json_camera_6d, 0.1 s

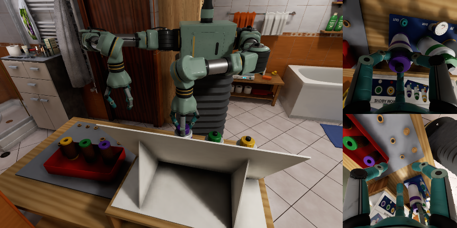R -208 -45 759, 2 83 55, 96 -16 21, 62, tips 0 -39 147, 34 19 147, -33 19 147. L 48 56 690, 2 83 55, 93 -23 30, 38, tips 0 25 144, 23 -12 145, -26 -13 145. Base. Camera 626, -2 -83 -55
{"right": {"position": [-0.208, -0.045, 0.759], "rotation": [-0.268, -0.526, 0.807, 0.963, -0.162, 0.214], "gripper": 0.062, "thumb": [0.000, -0.039, 0.147], "index": [0.034, 0.019, 0.147], "middle": [-0.033, 0.019, 0.147]}, "left": {"position": [0.048, 0.056, 0.690], "rotation": [-0.378, -0.506, 0.775, 0.926, -0.225, 0.304], "gripper": 0.038, "thumb": [0.000, 0.025, 0.144], "index": [0.023, -0.012, 0.145], "middle": [-0.026, -0.013, 0.145]}, "base": [0.000, 0.000, 0.000]}

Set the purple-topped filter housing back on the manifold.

{"right": {"position": [-0.208, -0.045, 0.759], "rotation": [-0.268, -0.526, 0.807, 0.963, -0.162, 0.215], "gripper": 0.061, "thumb": [0.000, -0.039, 0.147], "index": [0.033, 0.019, 0.146], "middle": [-0.033, 0.019, 0.146]}, "left": {"position": [0.048, 0.065, 0.695], "rotation": [-0.271, -0.534, 0.801, 0.963, -0.162, 0.217], "gripper": 0.023, "thumb": [-0.002, 0.002, 0.131], "index": [-0.011, 0.000, 0.124], "middle": [0.016, 0.008, 0.111]}, "base": [0.000, 0.000, 0.000]}
